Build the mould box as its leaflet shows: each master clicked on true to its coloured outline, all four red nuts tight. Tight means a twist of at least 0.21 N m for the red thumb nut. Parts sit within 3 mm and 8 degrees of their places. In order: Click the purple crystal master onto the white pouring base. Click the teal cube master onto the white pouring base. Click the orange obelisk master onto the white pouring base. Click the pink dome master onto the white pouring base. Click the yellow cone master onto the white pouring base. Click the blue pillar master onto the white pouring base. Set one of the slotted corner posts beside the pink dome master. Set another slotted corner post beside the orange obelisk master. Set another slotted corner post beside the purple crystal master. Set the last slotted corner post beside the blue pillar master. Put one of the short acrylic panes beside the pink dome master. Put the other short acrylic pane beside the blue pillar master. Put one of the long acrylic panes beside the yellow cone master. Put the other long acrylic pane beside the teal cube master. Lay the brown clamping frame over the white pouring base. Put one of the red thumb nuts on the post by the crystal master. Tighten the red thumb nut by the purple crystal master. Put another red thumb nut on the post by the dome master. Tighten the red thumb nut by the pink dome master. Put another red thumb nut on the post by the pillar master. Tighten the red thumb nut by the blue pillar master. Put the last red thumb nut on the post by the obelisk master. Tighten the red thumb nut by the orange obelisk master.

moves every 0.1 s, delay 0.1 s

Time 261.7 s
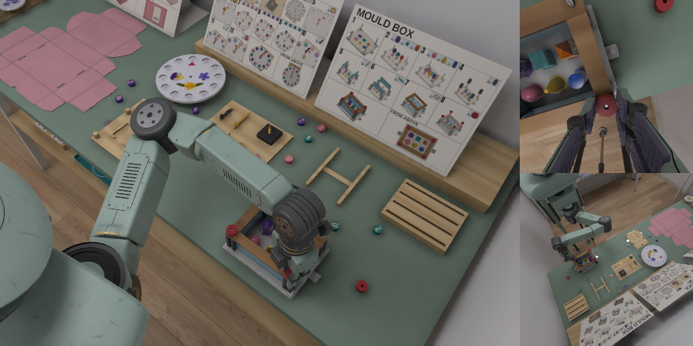C554 R514725349500600500547500412025e445673406

R501499500500553501500e502500500
R501499499500552501500
R500499499500552500500
R500499499500552500500e499497500
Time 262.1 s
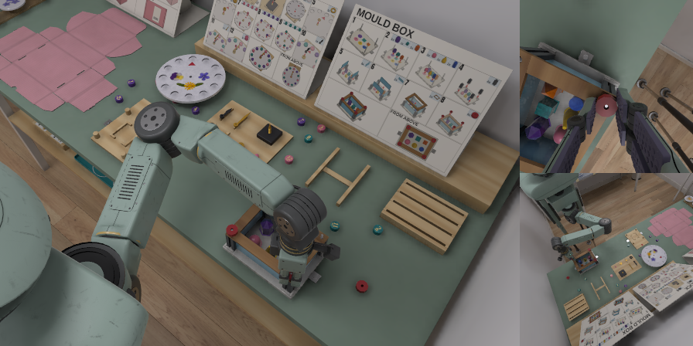C554 R514725349500600500472500404025e446676407

R500499499500552500500e499493499
R500499499500552500500
R500499499500552500500e499497500
R500499499500552500500
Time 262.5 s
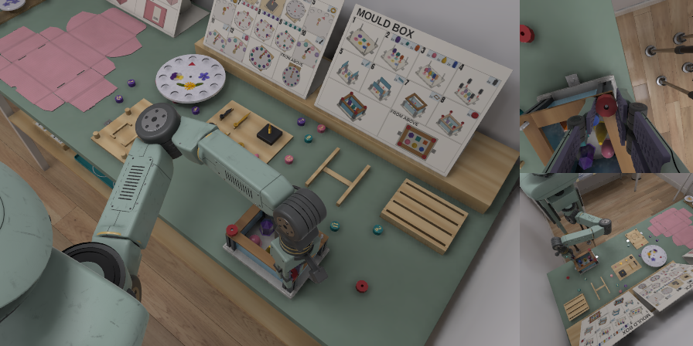C554 R514725349500600500413500450025e447677407

R500499499500552500500e502504500
R500499499500552500500e500496499
R500499499500552500500e500496499
R500499499500553500500
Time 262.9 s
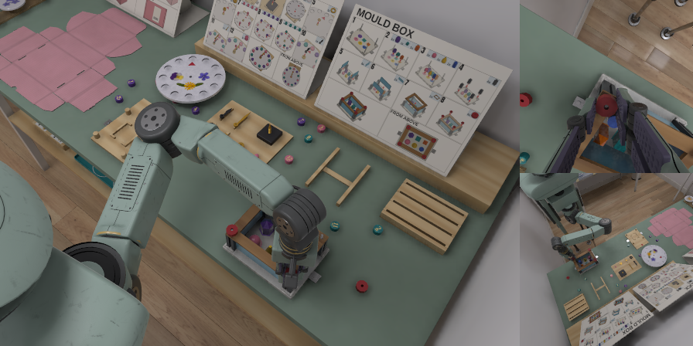C554 R514725349500600500403500524025e446677407

R500499499500552501500e500497500
R500499499500551501500e500493499
R500499499500544500500
R500499499500534500500
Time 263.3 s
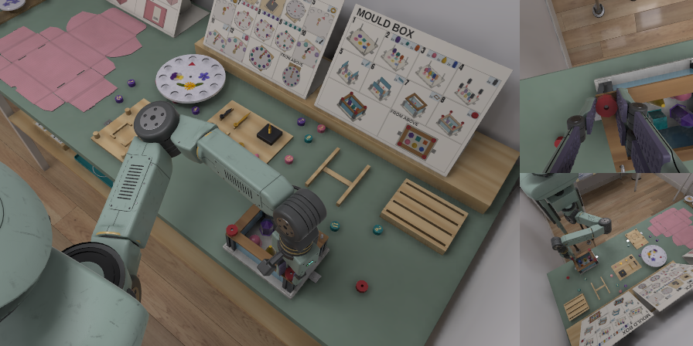C554 R514725349500600500444500583025e446676407

R500499499500520500500
hold
hold
R500499500500503500514
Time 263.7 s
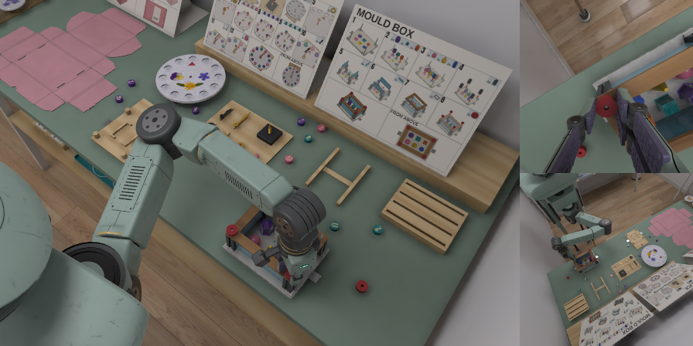C554 R514725349500600500463500593025e447678407

hold
hold
hold
R500500500
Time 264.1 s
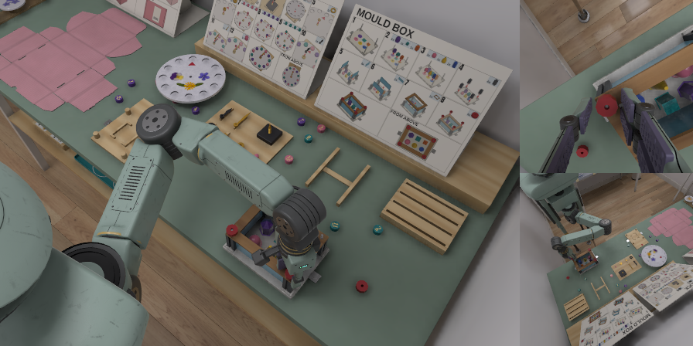C554 R514724349500600500465500594040e447678407

hold
R500500500500496500500
R500500500500477500500
R500500500500456500500
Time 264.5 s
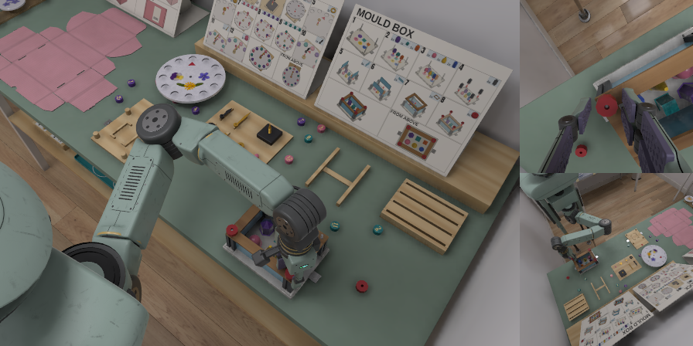C554 R514725349500600500459500591039e447678407

R500500500500446500500
R500500500500443500500
R500500500500444500500
R500500500500444499500
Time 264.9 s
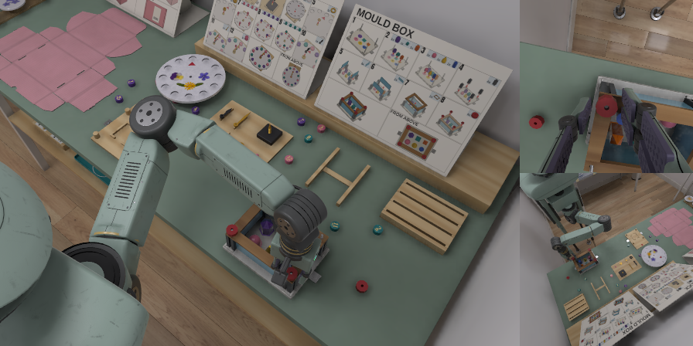C554 R514725349500600500407499536039e445671406

R500499500500443499500
R500500500499444500500
R500500500499443500500e497490497
R500500500500448500500e499499500
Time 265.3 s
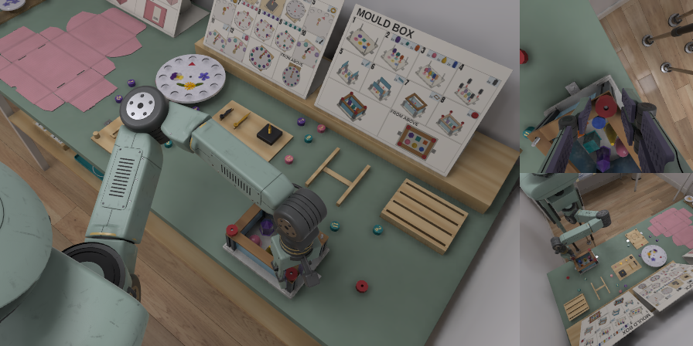C554 R514725349500600500411500454039e443662404

R500500500500467500500
R500500500500487500500
hold
hold
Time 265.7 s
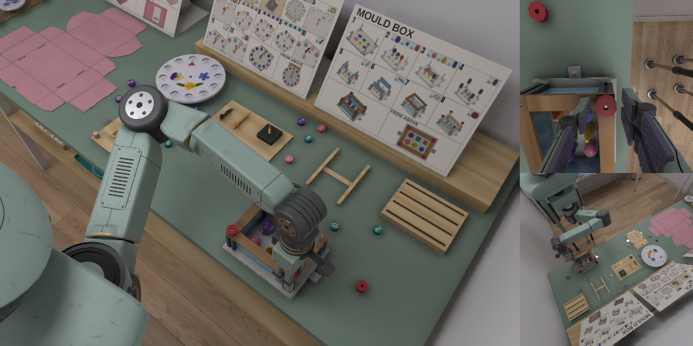C554 R514725349500600500436500423039e443661404

R500487500
R503476500500499500508
R519479501500494500500
R537490501500489500500e532503494
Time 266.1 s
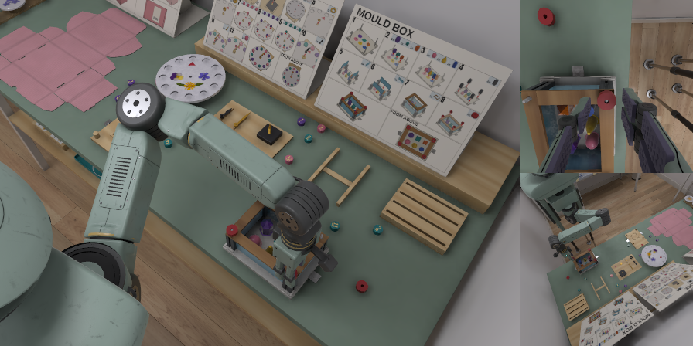C554 R516718349500600500438500422043e442659403

R546503500500486500500e542516495
R548512501501485500500e543515492
R547517501501485499500e539510489
R546518500501486499500e535507487
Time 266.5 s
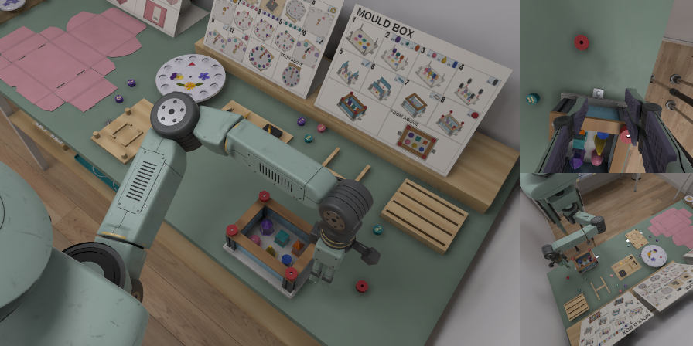C554 R535720349499600500455499411047e458663400

R545521501500486499500
R543524501500486499500
R531524501500485499500
R520522500501486499500
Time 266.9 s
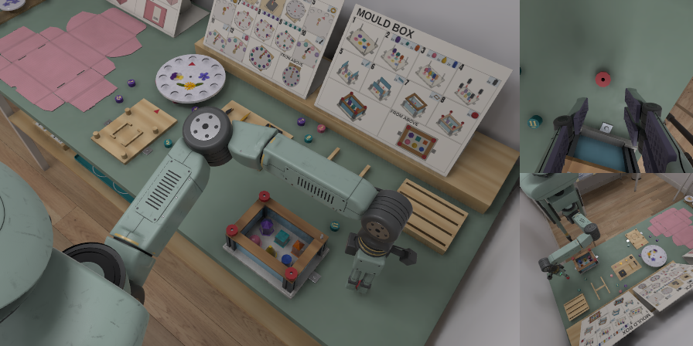C554 R553729350499600499475499403047e473667394

R508513500501492499500
R502505500
hold
hold
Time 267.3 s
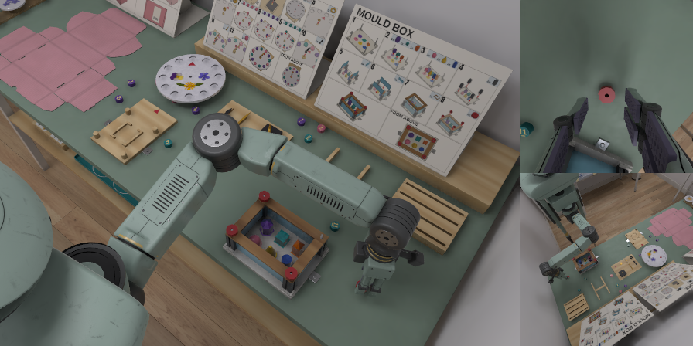C554 R557734350499600500485500401047e477669392

R500515500500496500500
R499528500500492500500
R499526500
R500516500500498499500
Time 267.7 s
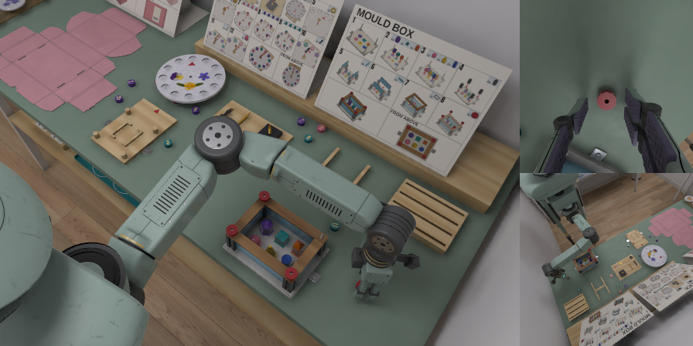C554 R556741350499600500492500400048e478671393

hold
hold
R500500501
R500500500500500500460
R500500500500500500460
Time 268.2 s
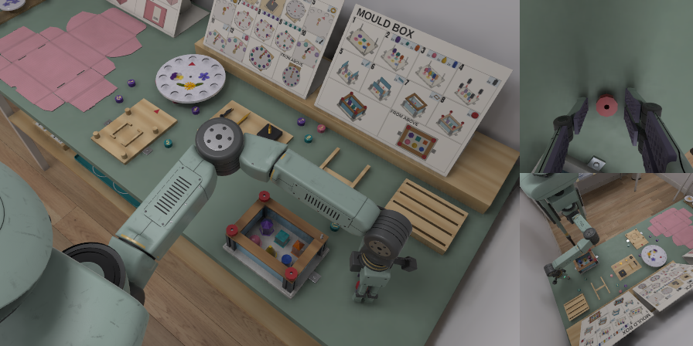C554 R556744350500600500492500400047e478673393

R500500500500500500460
R500500500500500500460
R500500500500500500465
hold
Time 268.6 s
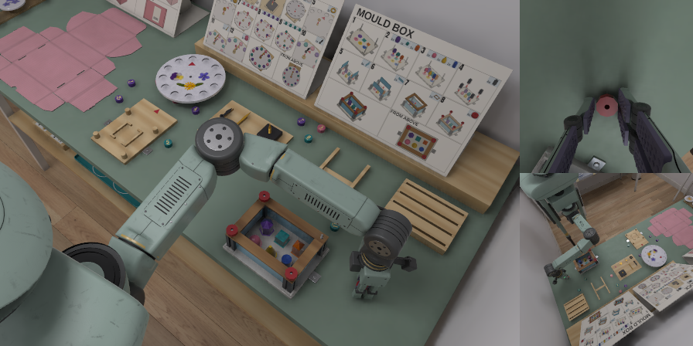C554 R556744350500600500492500400026e478673393

hold
hold
hold
hold
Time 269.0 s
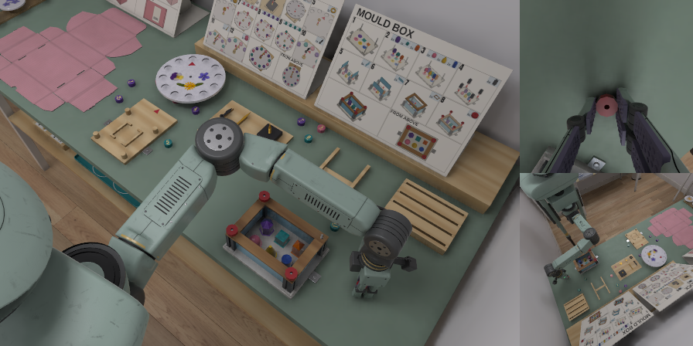C554 R556744350500600500492500400025e478673393

hold
hold
R500486500
R498471502500499500500
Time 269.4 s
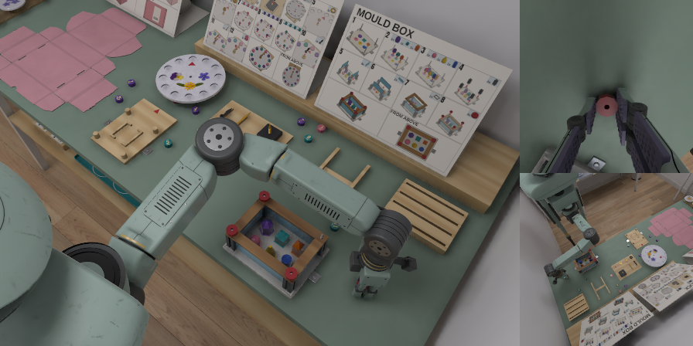C554 R556744350500600500492500400025e478673393

R490462510500494500500
R480462519500488501500
R473465526499485501500
R470469529500485501500
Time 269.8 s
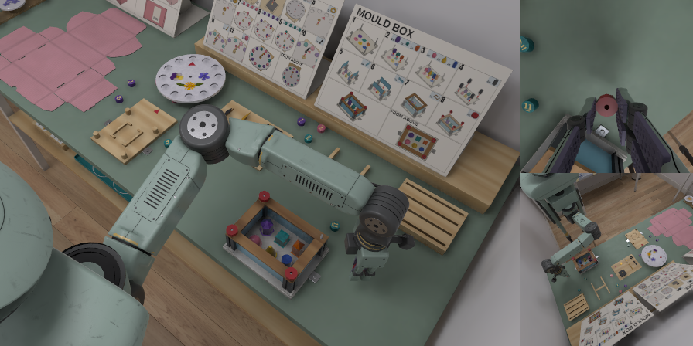C554 R551728355500600500504500400025e472666395

R468473531500485500500
R467476532500485501500
R471485529500485501500e466499511
R479495522500486501500e477511511
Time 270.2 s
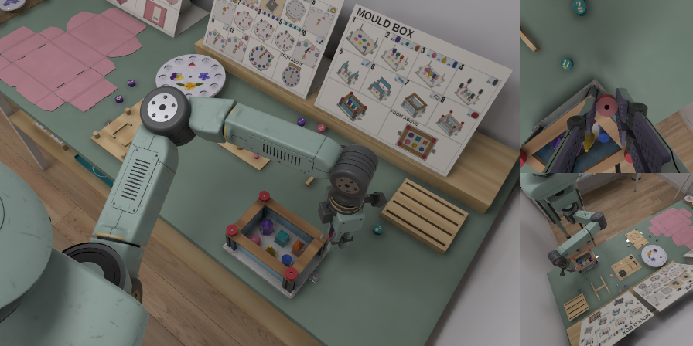C554 R537717368501600500526500403025e454658400

R489505512500491501500e489513508
R496509504
R500510500
R500508499
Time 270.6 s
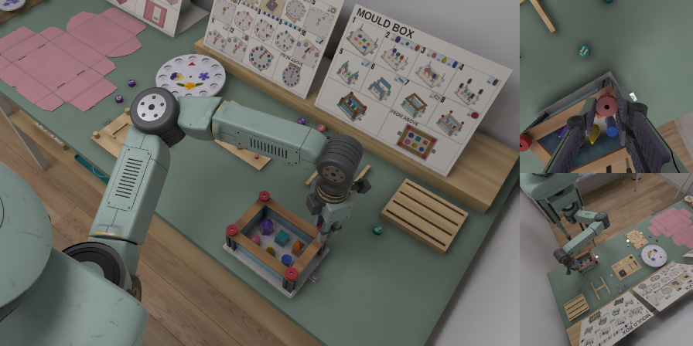C554 R533718373500600500536500407025e448662403

R500504500
hold
hold
hold
R500503500
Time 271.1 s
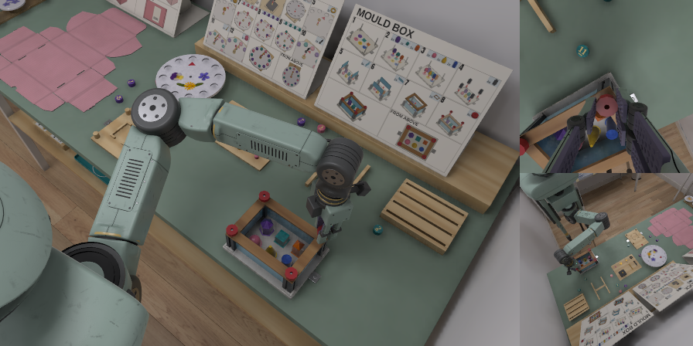C554 R533720373500600500536500407025e448663403

R500506500
R500507500
R500507500
R500507500
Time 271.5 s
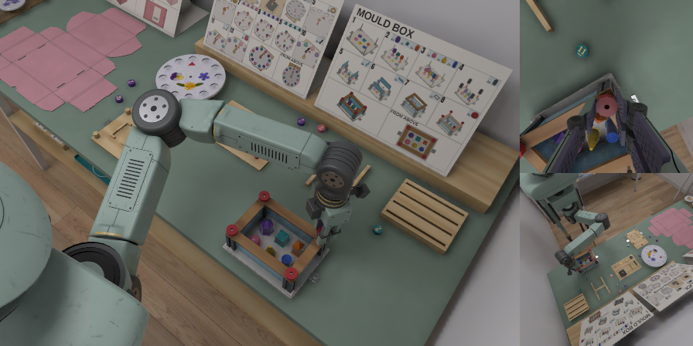C554 R533722373500600500536500407025e448664404

R500506500
hold
hold
R500503500500521500500
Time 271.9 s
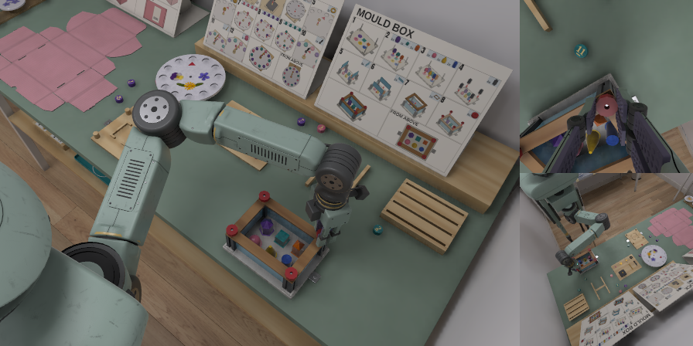C554 R533724373500600500536500407025e448665404

R500503500500543500500
R500502500500551500500
R500502500500552500500
R500502500500553500500
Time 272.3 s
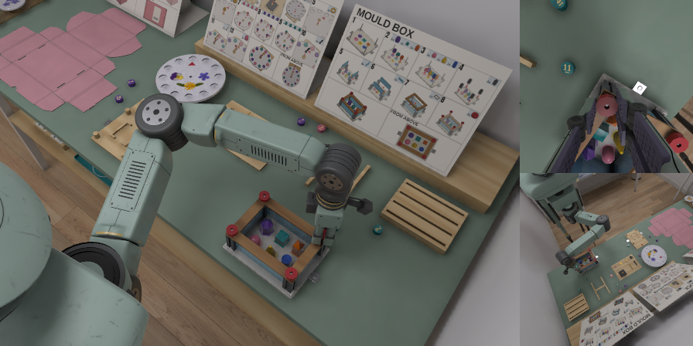C554 R533724373500600500478500402025e449668405

R500502500500553500500
R500502500500554500500
R499502500500554500500
R499502500500553500500
